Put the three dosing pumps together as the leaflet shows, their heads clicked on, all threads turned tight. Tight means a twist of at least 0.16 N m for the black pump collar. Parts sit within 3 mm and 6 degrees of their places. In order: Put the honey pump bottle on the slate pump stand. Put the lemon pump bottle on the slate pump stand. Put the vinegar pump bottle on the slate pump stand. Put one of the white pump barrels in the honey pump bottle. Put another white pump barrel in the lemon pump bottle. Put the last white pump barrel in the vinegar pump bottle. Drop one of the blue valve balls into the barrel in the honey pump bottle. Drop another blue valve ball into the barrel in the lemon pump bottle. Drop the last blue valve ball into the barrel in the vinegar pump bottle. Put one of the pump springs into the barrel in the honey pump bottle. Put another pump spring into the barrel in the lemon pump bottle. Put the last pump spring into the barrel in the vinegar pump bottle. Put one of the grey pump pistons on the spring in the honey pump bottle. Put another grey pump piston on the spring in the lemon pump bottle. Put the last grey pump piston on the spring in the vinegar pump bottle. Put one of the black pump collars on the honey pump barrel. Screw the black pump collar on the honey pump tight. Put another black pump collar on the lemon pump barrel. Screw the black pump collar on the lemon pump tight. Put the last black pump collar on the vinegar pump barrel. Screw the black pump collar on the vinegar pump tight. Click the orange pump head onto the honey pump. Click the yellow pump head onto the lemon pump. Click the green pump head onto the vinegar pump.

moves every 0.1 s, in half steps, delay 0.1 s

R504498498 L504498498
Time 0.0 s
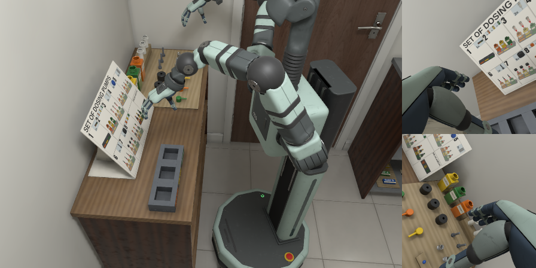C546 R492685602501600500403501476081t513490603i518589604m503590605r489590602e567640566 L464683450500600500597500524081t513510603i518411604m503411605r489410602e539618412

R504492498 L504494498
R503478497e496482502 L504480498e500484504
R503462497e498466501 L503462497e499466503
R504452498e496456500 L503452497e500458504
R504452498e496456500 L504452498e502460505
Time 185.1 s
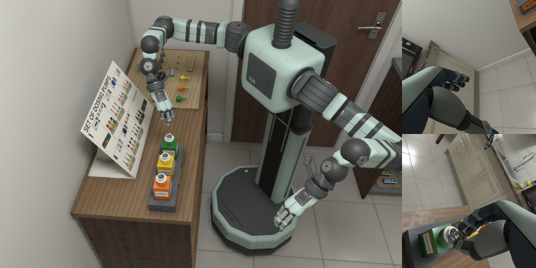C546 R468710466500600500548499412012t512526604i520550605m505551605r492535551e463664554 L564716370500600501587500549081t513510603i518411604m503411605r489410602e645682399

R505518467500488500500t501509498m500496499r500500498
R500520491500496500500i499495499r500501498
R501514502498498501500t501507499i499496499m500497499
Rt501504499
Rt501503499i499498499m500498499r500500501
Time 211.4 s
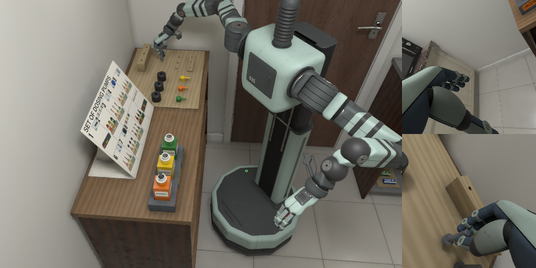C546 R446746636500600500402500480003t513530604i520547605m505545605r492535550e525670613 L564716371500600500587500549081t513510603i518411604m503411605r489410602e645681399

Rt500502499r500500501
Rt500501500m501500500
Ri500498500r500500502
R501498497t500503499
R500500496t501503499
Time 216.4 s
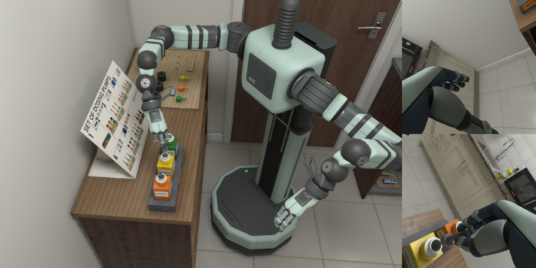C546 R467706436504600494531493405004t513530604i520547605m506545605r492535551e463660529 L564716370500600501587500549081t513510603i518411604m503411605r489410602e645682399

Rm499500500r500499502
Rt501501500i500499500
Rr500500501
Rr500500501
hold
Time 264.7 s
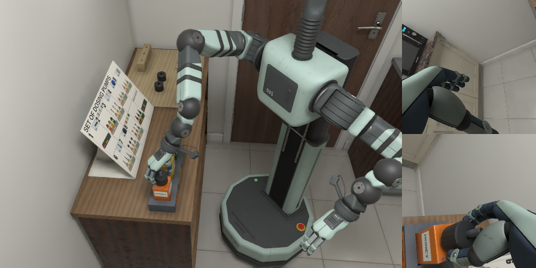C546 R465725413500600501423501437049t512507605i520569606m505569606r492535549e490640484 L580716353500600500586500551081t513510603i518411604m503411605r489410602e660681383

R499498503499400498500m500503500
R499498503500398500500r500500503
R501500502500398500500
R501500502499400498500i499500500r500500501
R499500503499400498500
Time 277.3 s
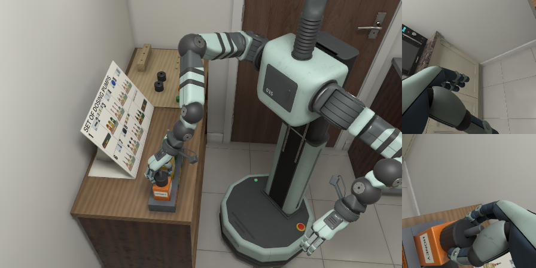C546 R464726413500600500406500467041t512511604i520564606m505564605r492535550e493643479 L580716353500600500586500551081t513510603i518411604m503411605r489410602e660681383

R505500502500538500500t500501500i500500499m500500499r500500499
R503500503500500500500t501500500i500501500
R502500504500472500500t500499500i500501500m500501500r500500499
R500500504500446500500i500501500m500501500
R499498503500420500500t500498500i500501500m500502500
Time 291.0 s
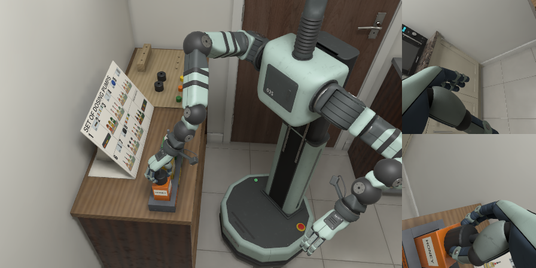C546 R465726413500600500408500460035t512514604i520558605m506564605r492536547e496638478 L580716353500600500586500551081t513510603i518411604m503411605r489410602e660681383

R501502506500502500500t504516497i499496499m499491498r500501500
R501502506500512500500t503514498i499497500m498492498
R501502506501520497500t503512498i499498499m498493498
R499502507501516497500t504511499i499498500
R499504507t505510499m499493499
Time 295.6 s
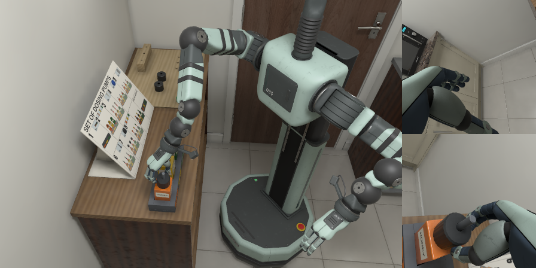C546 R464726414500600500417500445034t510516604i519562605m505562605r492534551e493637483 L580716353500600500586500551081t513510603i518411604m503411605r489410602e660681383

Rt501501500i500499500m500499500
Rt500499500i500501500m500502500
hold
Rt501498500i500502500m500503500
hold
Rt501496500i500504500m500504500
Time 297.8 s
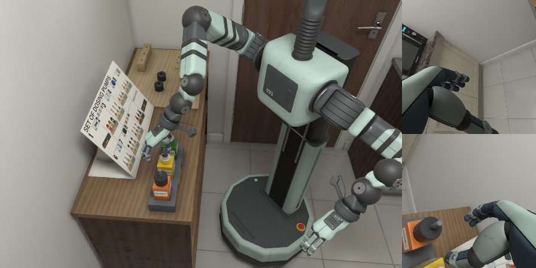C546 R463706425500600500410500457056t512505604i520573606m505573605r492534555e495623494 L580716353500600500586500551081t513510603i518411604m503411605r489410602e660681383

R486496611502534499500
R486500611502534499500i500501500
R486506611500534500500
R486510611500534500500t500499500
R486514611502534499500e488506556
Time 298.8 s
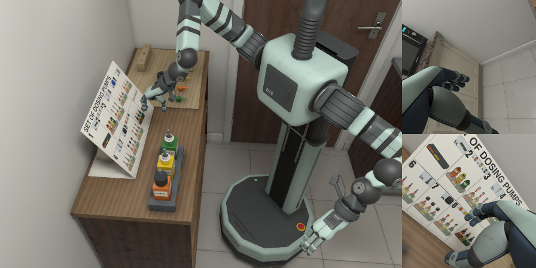C546 R455710485500600500402500521057t512504604i520574605m505574605r492534555e491620527 L580716353500600500586500551081t513510603i518411604m503411605r489410602e660681383

R487526609500534500500e505502541
R489528608500534500500e501516550
R491530607500534500500e496526554
R491532607500532500500t500499500e499526553
R491534607502532499500e505516540
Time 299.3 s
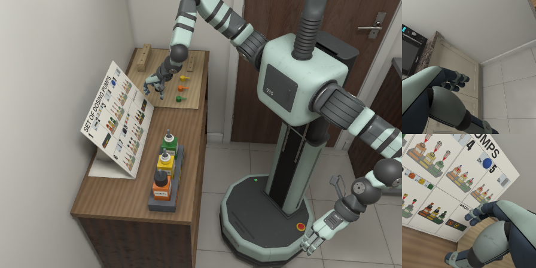C546 R451718514501600500414501552058t512504604i520575605m505575605r492534555e491624541 L580716353500600500586500551081t513510603i518411604m503411605r489410602e660681383

R491534607502532499500e506518537
R492532604501532502500
R495536605501530502500
R495538605500530500500
R496538605500530500500
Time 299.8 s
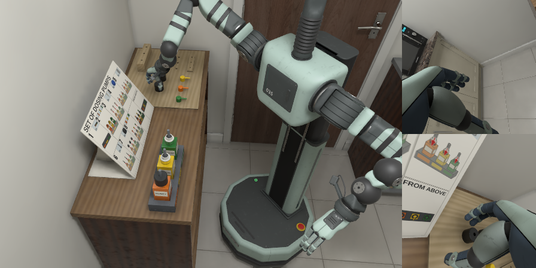C546 R448727543501600500434500575059t512504604i520575605m505575605r492534555e493630554 L580716353500600500586500551081t513510603i518411604m503411605r489410602e660681383

R498540604502528499500
R499542601503528501500e504542538
R501544590501526502500
R502548574500522500500
R503542545502514499500
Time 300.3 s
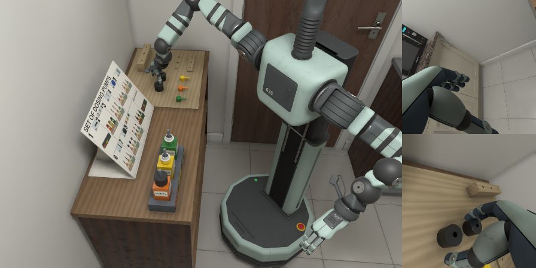C546 R447739570501600500456501590059t512504604i520575605m505575605r492534555e495641566 L580716353500600500586500551081t513510603i518411604m503411605r489410602e660681383

R502530514
R501514502
hold
hold
hold
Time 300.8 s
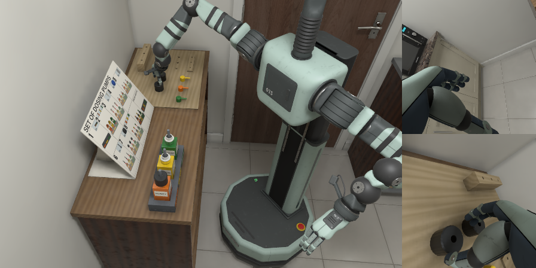C546 R447746576502600501462500592059t512504604i520575605m505575605r492534555e493646566 L580716353500600500586500551081t513510603i518411604m503411605r489410602e660681383

hold
hold
R501498497
hold
hold
hold
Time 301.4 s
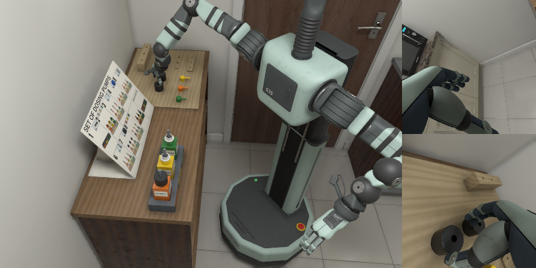C546 R447746575502600501462500592059t512504604i520575605m505575605r492534555e493646566 L580716353500600500586500551081t513510603i518411604m503411605r489410602e660681383

R503508501
R503518501
R503528501
R503534501
R503528501
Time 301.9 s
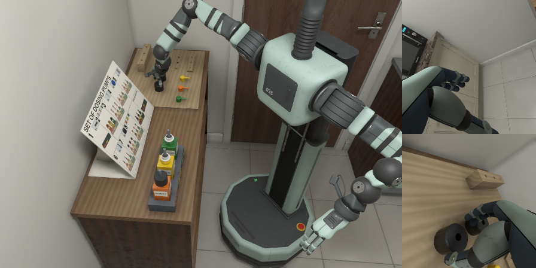C546 R447750575502600501462500592059t512504604i520575605m505575605r492534555e491649566 L580716353500600500586500551081t513510603i518411604m503411605r489410602e660681383

R500518500
R502508499
hold
hold
Rt500503500i500499500m500498500
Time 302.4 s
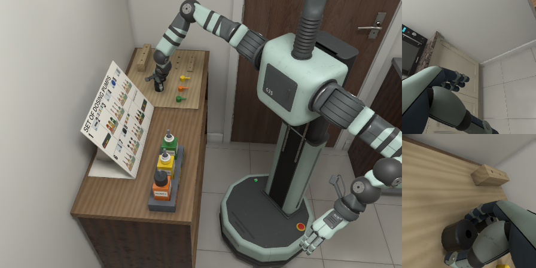C546 R447755575502600501462500592059t512504604i520575605m505575605r492534555e490652564 L580716353500600500586500551081t513510603i518411604m503411605r489410602e660681383

R501500502t500506500i500495500m500495500
hold
Rt500506500i500495500m500495500
R503498501t500505500i500495500m500495500
Rt500504500i500495500m500495500
Rt500504500i500498500m500498500
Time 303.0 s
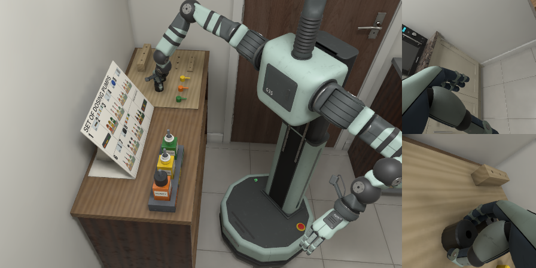C546 R447755576502600501462500592045t513511604i520569605m505568605r492534555e490652565 L580716353500600500586500551081t513510603i518411604m503411605r489410602e660681383

Rt501514498i500494499m500494499r500500498
Rt502525494i499489498m500489497
Rt502527493i499487498m499487497r500500497
Rt502523495
R502490499t501517497i499490499m500490498r500500498
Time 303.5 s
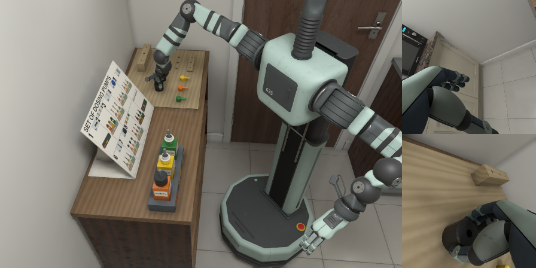C546 R447755576502600501462500592038t513515604i520566605m505566605r492534553e490652565 L580716353500600500586500551081t513510603i518411604m503411605r489410602e660681383

R502484499t501513498i500493499m500493499r500500498
R503482501t500510498i500496499m500495499r500500498
R503482503t500507499i500497499m500496499r500500498
R501488502t500505500i499498500m500497500r500500498
Rt500504500r500501499
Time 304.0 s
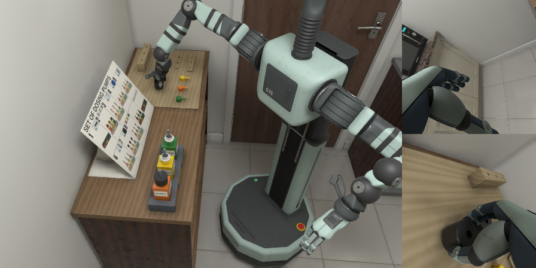C546 R447751576502600501462500592040t512514604i520565605m505566605r492534550e491650565 L580716353500600500586500551081t513510603i518411604m503411605r489410602e660681383

Rt500504500i500498500m500498500r500501500
Ri500498500
R502496499r500500501
R503486497t500505499m500497499r500500501
R502472490498496501500
R504458465500486500500t501506499e512472503
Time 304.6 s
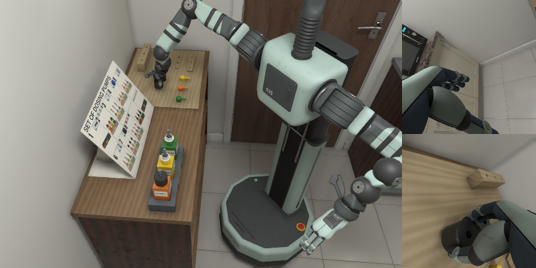C546 R447749575502600501462500592041t512513604i520566605m505566605r492535550e491649565 L580716353500600500586500551081t513510603i518411604m503411605r489410602e660681383

R506446440500478500500t501507499i499497499e510462493
R506442421501472502500t501508499m500496499r500500499
R506442410501470502500t500509499i500496500r500500498
R506444405500468500500i500496500m500495499
R506446405500468500500t500510499i500495500r500501498
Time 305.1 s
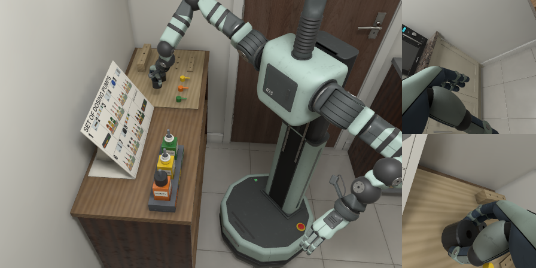C546 R448735556500600501441499580040t513513604i520566605m505566605r492535549e494638562 L580716353500600500586500551081t513510603i518411604m503411605r489410602e660681383

R506448405502466499500
R507452403502466499500t500509499i499496499e497464460
R509454402500466500500t500507499m500496499
R507454403500466500500t500506500i499498500
R507454403499464498500i500498500m500497499r500499501
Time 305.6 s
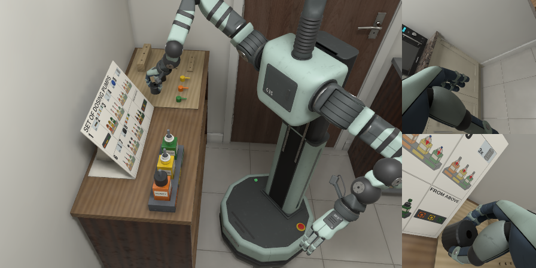C546 R450721529500600503418498557040t512513604i519565605m505566605r492536548e493626551 L580716353500600500586500551081t513510603i518411604m503411605r489410602e660681383

R509456402499464498500
R511458401500464500500
R512462400502464499500r500500501
R512462398502464499500t500506499
R512464398500464500500t500505499r500500501e507482457
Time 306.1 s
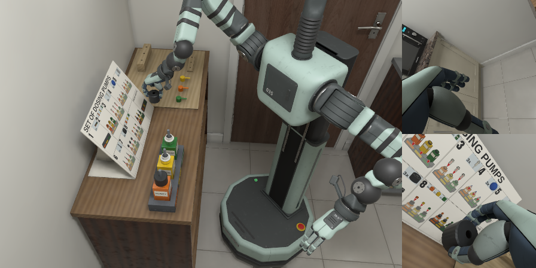C546 R452710501500600504403498526040t512513605i520566605m505566605r492535549e496617537 L580716353500600500586500551081t513510603i518411604m503411605r489410602e660681383

R514466399500464500500e505486458
R517470400500464500500t500506499
R519474400500464500500t501508499i499497500m500496500
R521476399501466497500t501510499i499496500m500495500r500500499
R522480398501466497500r500501498
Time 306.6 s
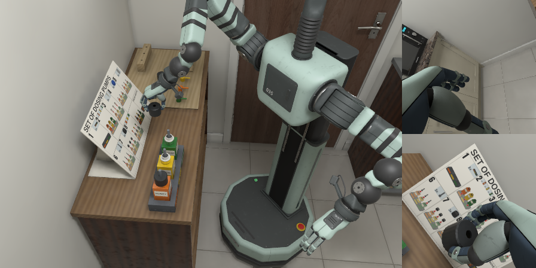C546 R457702472498600505400499492040t512513604i520566605m505566605r492535549e498612523 L580716353500600500586500551081t513510603i518411604m503411605r489410602e660681383

R524484397500466500500t500509499
R527492398500468500500t500507499i500497499m501496499
R528502402500470500500t500505500i500498500m501497499r500500501
R528516415500472500500t500504500r500499502e495520445
R523528435500478500500t500503500
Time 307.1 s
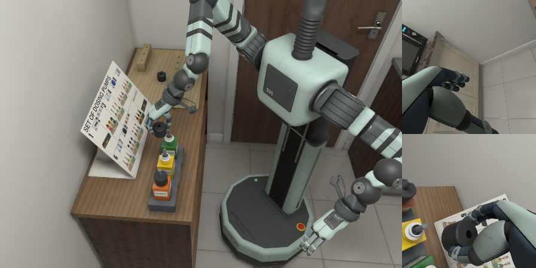C546 R464700444498600506408500462041t512513605i520566605m506566605r492536548e501612507 L580716353500600500586500551081t513510603i518411604m503411605r489410602e660681383

R513530466499486498500m500498500r500499502
R504526489i500499500r500499502
R501516502498498501500
hold
Rr500500501
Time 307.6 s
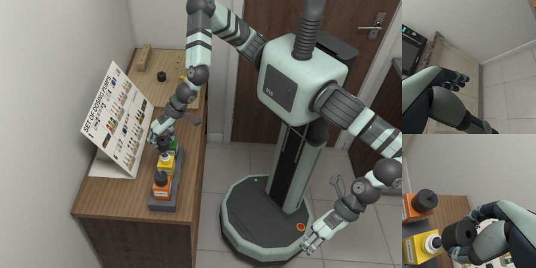C546 R467707436498600505411501454041t512513605i520566606m506566606r492534551e499616499 L580716353500600500586500551081t513510603i518411604m503411605r489410602e660681383

hold
Rr500500501
Rr500500501
R501500506
R501500508t501503499
R501498506
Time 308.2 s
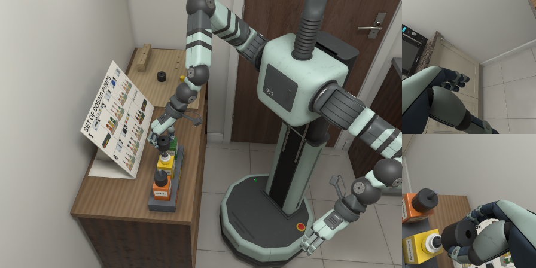C546 R467707437498600505411501454041t512513605i520566606m506566606r492534552e499616500 L580716353500600500586500551081t513510603i518411604m503411605r489410602e660681383

hold
Rt500506500i500498500m499497499
Rt500508500i500497500m499496499r500500499
R499504503498500501500r500500498
R500516504496500500500t500507499i499497499
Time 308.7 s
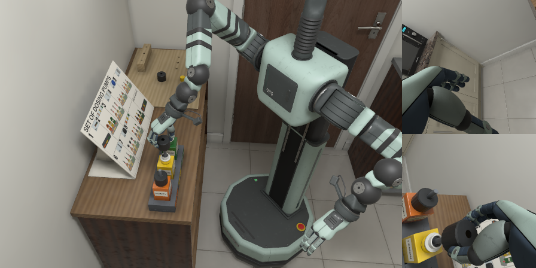C546 R467707437498600505411500454040t513513605i520566606m505566605r492534552e499616500 L580716353500600500586500551081t513510603i518411604m503411605r489410602e660681383

R501528506496500500500t500505499m500497499r500501498
R500536504t500504499i500498499r500500499
R501540502498500501500i500499500m500498500r500500501
R501540502t500507499i500498500m500497499r500500501
R502540504t500509499i500496500m500496499r500500499
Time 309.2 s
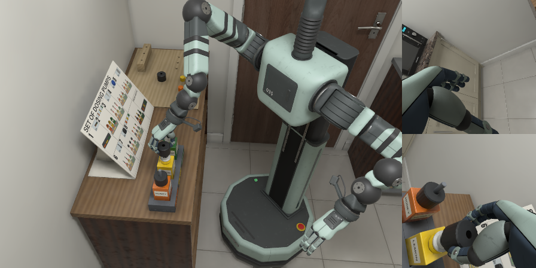C546 R467716437498600503411499454041t513513604i520566605m505566605r492535551e496620498 L580716353500600500586500551081t513510603i518411604m503411605r489410602e660681383

R502536504t500509499m500495499
R502530504r500500498
R501522502r500501498
R499512503498510501500
R502504504497526499500t500507499i499497499m501496499
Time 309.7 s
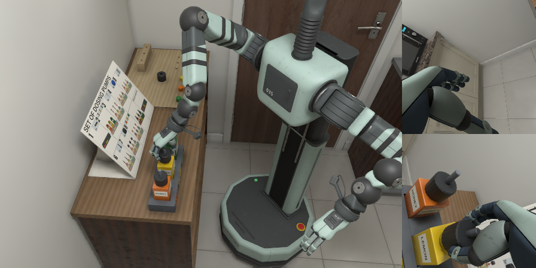C546 R467724437497600502411499455040t513513604i520565605m505566605r492535548e493626494 L580716353500600500586500551081t513510603i518411604m503411605r489410602e660681383

R501500502499544498500
R499500503499564498500t500506500i499498500r500500501
R499500503497574499500
R502500504497578499500t501508499i499497500
R500500504499578498500e533532437
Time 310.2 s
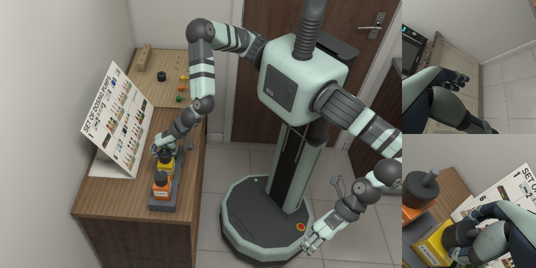C546 R467725437500600501400500506040t512513604i520565605m506566605r492536549e498629482 L580716353500600500586500551081t513510603i518411604m503411605r489410602e660681383

R500500504499578498500t502507499e542532433
R502498504500560500500i500498500m499497500
R503498503500528500500
Re510504489
Rm500496499
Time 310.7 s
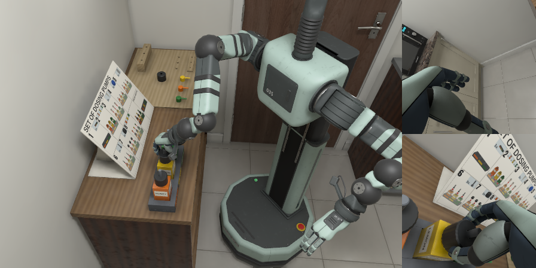C546 R467725437501600501416500554040t512513604i520566606m505566605r492536549e506636470 L580716353500600500586500551081t513510603i518411604m503411605r489410602e660681383

Rt501506500
R501500502500500500500r500499501
hold
Rt501505499
Rt500503500i500499500m500498500
R500498504t500499500i500499500m500499500r500501499
R500498504500488500500i500501500m500501500
